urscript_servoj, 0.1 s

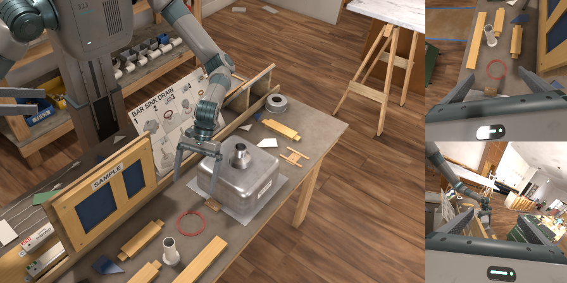R joints -12 45 53 130 -57 78 -51, 392 -365 1363, 51 84 -18, 84 -44 32, 128. L joints 42 18 -57 92 -131 70 -13, 635 -42 965, 23 -47 -85, -93 -38 -4, 128. Torso joints 924. Base. Camera 1279 -568 1979, -52 50 -70, 69 73 0
servoj([-0.2027, 0.7925, 0.9205, 2.2765, -0.9899, 1.3555, -0.8955]) # right
rq_move(0) # right
servoj([0.7385, 0.3113, -0.9987, 1.6001, -2.2843, 1.2136, -0.2340]) # left
rq_move(0) # left
set_torso([0.924])
set_base([0.000, 0.000, 0.0000])

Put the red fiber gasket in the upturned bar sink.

servoj([0.7364, 0.2047, -1.0350, 1.3614, -2.3113, 1.1356, -0.2788]) # left
set_base([0.000, 0.000, -0.0002])
